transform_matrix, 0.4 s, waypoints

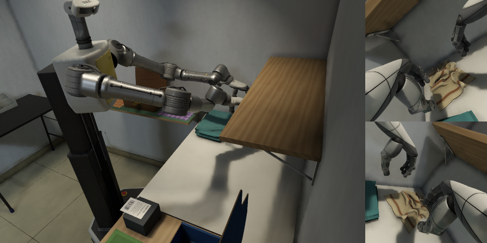R 784 63 219, 25 7 -97, 93 27 26, 45, tips 14 21 134, 24 82 135, 7 81 135, -12 81 131. L 825 220 218, 17 -6 -98, -93 31 -18, 45, tips 14 -20 134, 25 -81 136, 7 -81 135, -11 -82 131. Base. Camera 547 -1093 904, -7 85 -52, 100 2 -10
right matrix: -0.279 0.927 0.252 0.784 0.960 0.271 0.069 0.063 -0.004 0.261 -0.965 0.219; gripper: 0.045; thumb: 0.014 0.021 0.134; index: 0.024 0.082 0.135; middle: 0.007 0.081 0.135; ring: -0.012 0.081 0.131
left matrix: -0.312 -0.935 0.169 0.825 -0.950 0.307 -0.055 0.220 0.000 -0.178 -0.984 0.218; gripper: 0.045; thumb: 0.014 -0.020 0.134; index: 0.025 -0.081 0.136; middle: 0.007 -0.081 0.135; ring: -0.011 -0.082 0.131
base: 0.000 0.000 0.000

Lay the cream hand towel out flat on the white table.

right matrix: -0.279 0.927 0.252 0.785 0.960 0.270 0.069 0.063 -0.004 0.261 -0.965 0.123; gripper: 0.044; thumb: 0.013 0.020 0.134; ring: -0.012 0.082 0.131
left matrix: -0.312 -0.935 0.169 0.824 -0.950 0.307 -0.055 0.219 -0.001 -0.177 -0.984 0.122; thumb: 0.013 -0.020 0.134
